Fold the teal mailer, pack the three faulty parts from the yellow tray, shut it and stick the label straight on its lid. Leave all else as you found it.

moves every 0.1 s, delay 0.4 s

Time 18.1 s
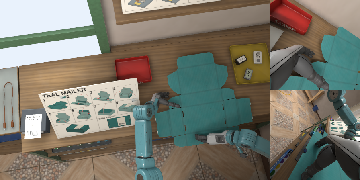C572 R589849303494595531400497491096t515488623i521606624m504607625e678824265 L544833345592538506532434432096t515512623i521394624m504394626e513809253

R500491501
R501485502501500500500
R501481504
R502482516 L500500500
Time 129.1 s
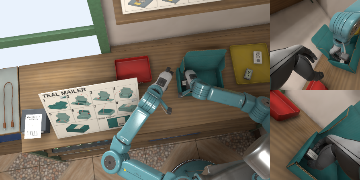C572 R564840370500600500493500600036t515522624i521573625m504573625e636798324 L533800358515594531459534416047t515484624i521422625m504422625e478795270

R500465494515500501500e510478513
R502459491518500501500e510479511
R511471490514500501500e515489508
R522487492508500500500
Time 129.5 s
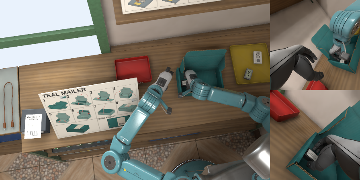C572 R564838370500600502494498600043t515518624i521576625m504576625e637798324 L533800358515594531459534416047t515484624i521422625m504422625e478795270

R536494491506500500500
R547493487507500500500
R552493485508500501500e550502503
R553493486508500500500e551499500
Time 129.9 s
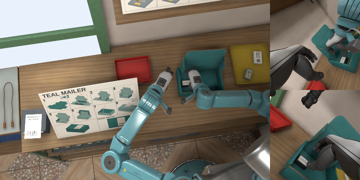C572 R566824368498597525494475597043t515518624i521576625m504576625e642790329 L533800358515594531459534416047t515484624i521422625m504422625e478795270

R554494489505499499500e553497496
R554495493503497498500e557495492
R554496498501494497500
R552498502499491496500t500499500i500501500m500501500
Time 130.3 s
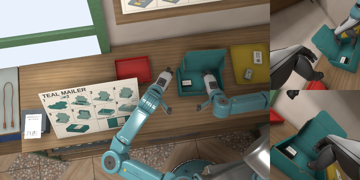C572 R584821363497594535494465593043t515518624i521576625m504576625e660792331 L533800358515594531459534416047t515484624i521422625m504422625e478795270

R547498510496485495500
R542499517492479494500t500498500i500502500m500502500
R537499523489474493500
R534498527488471493500t500497500i500502500m500502500
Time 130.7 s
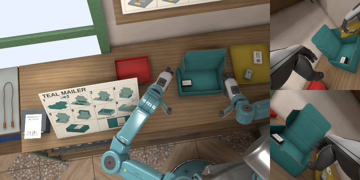C572 R607819360497591541488459591043t515518624i521576625m504576625e684790327 L533800358515594531459534416047t515484624i521422625m504422625e478795270

R530497528488471494500
R528497528489473494500t500499500
R526498527489474494500t500499500i500502500m500501500
R526500527489474494500
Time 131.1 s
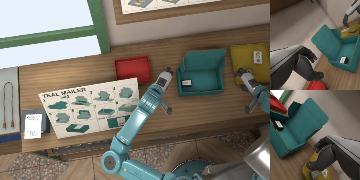C572 R625819365495595530459471587046t515517624i521577625m504578625e709780315 L533800358515594531459534416047t515484624i521422625m504422625e478795270

R522506523491476496500t500499500m500501500
R515518515494482497500
R508527508496490498500
R503527503
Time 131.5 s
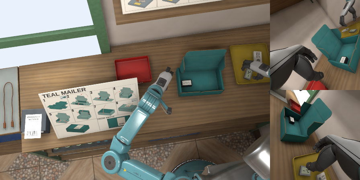C572 R637818376497599511426490567049t515515624i521579625m504579625e715772311 L533800358515594531459534416047t515484624i521422625m504422625e478795270

R501519500500499499500
R500509500
R500503500
hold
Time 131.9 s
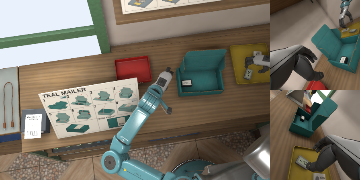C572 R645825382499600500411500546051t515514624i521580625m504580625e709774316 L533800358515594531459534415047t515484624i521422625m504422625e478795270

hold
R500503500
R501507500500499500500
R501513500500497500500
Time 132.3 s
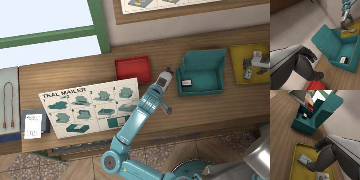C572 R645830383500600500411500545051t515514624i521580625m504580625e709776316 L533800358515594531459534416047t515484624i521422625m504422625e478795270

R501517501500496500500
R501520501500497500500
R501519501500497500500
R501516500500497500500e497504501
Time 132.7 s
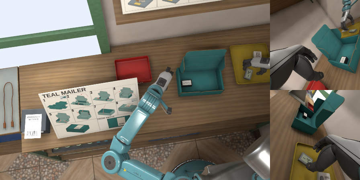C572 R645831383500600500411500545051t515514624i521580625m504580625e708777316 L533800358515594531459534416047t515484624i521422625m504422625e478795270

R501510500
R501505500
hold
hold
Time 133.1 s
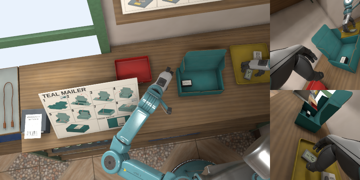C572 R645839383500600500408500540051t515514624i521580625m504580625e707780317 L533800358515594531459534416047t515484624i521422625m504422625e478795270

Rt500502500i500497500m500498500
Rt501506500m500499500
Rt500502500i500498500m500498500
Rt501506500i500497500m500498500
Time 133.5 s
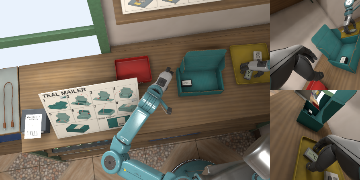C572 R646842383500600500408500539051t515514624i521580625m504580625e706781317 L533800358515594531459534416047t515484624i521422625m504422625e478795270

Rt501511499i500493500m500496500
Rt500501500i500497500
Rt500505500i500496500m500497500
Rt499495501i500502500m500499500
Rt500499500i500499500m500498500
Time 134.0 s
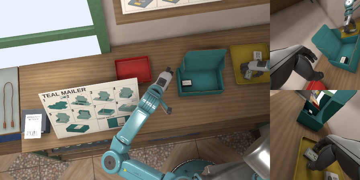C572 R646842383500600500408500539045t515518624i521577625m504578625e706781317 L533800358515594531459534416047t515484624i521422625m504422625e478795270

Rt500501500i500499500m500499500
Rt500508499i500494500m500498500
Rt500503500i500497500m500496500
Rt500503500m500498500
Rt501511498i499493498m500497499
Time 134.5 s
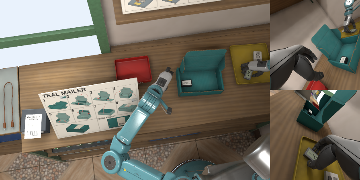C572 R646842383500600500408500539037t515521624i521573625m504574625e706781317 L533800358515594531459534416047t515484624i521422625m504422625e478795270

Rt502520495i499488497m500495499
Rt502520494i499488497m500494498
Rt502520494i500486496m500492498
Ri500485496
hold
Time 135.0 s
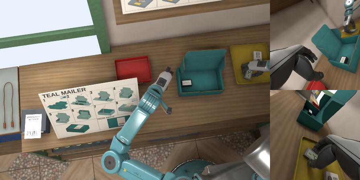C572 R646842383500600500408500539031t515525624i521570625m504571625e706781317 L533800358515594531459534416047t515484624i521422625m504422625e478795270

hold
R500499500
R500494500
R500488500
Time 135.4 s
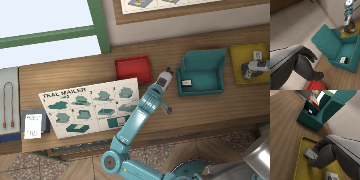C572 R646842383500600500408500539029t516527624i521570625m504570625e706781317 L533800358515594531459534416047t515484624i521422625m504422625e478795270

R500479500
R500473500
R500476500
R500483500
R500492500
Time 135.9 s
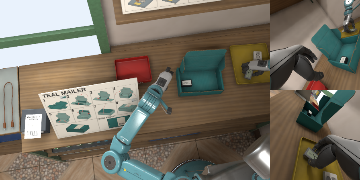C572 R646839383500600500408500539029t516526624i521570625m504570625e707780317 L533800358515594531459534416047t515484624i521422625m504422625e478795270

hold
hold
R499488500500503500500
R498476499501508501500
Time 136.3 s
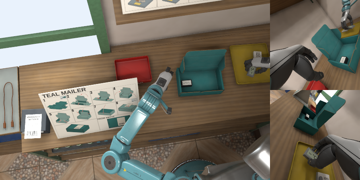C572 R646830383500600500408500539029t516526624i521570625m504570625e708776317 L533800358515594531459534416047t515484624i521422625m504422625e478795270

R492473493503515502500
R485478486506521503500e517486486
R479488479508524505500e517491485
R474496475510525506500e512502488
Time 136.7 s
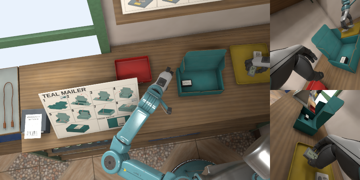C572 R646828383500600500408500540029t516526624i521570625m504570625e708776317 L533800358515594531459534415047t515484624i521422625m504422625e478795270

R471500473511526507500
R470499472512527507500
R468499472512527508500
R465499473512528508500
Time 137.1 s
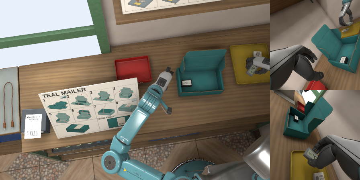C572 R641819379498600507420495560029t516526624i521570625m504570625e714771312 L533800358515594531459534416047t515484624i521422625m504422625e478795270

R462499477511527508500
R458500483509522506500t501520494m501493498
R453502489505517504500e432522529
R449503496502512503500e431515523
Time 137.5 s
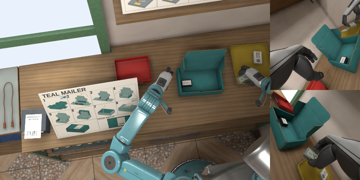C572 R629819368495597524449477583029t516526624i521570625m504570625e712777313 L533800358515594531459534416047t515484624i521422625m504422625e478795270

R448504504499508502500e437510515
R450508513494504501500e446505509
R454511519491502500500e455501505
R460515524488500500500e462500503
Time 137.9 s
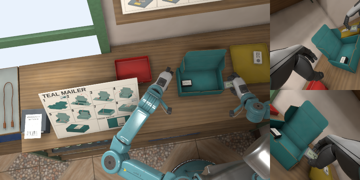C572 R612818360496592539483461590029t516526624i521570625m504570625e688789326 L533800358515594530459534415047t515484624i521422625m504422625e478795270

R470522523486499499500e471502500
R484531517484499499500e483506497
R495535511484500500500e492508496
R500533507484500500500
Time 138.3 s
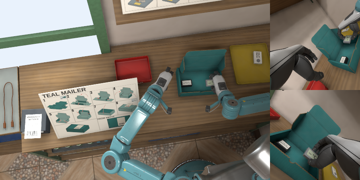C572 R589822364498594533494467594029t515526624i521570625m505570625e664792330 L533800358515594531459534415047t515484624i521422625m504422625e478795270

R500526505487499500500
R500516503
R501508501499500500500t501511497i499492498m500496499
R501503500t500501500i500499500m500499500
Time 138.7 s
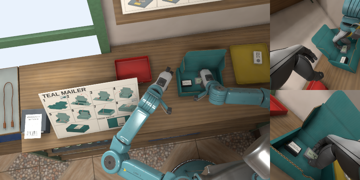C572 R580834370500599512494488599029t515526624i521570625m505570625e655794330 L533800358515594531459534416047t515484624i521422625m504422625e478795270

Rt500499500i500501500m500501500
R500500500t500499500i500502500m500502500
hold
hold
